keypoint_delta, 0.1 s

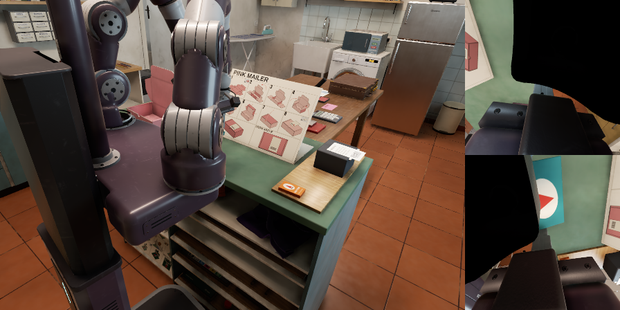R -29 408 861, 1 100 -2, 70 1 72, 0. L -118 408 945, 0 100 2, -70 1 -71, 0. Base. Camera 551, 2 50 87, 100 -4 0

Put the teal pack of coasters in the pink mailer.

R498499503498499502498499502 L500500499502500499502500499 B499506500
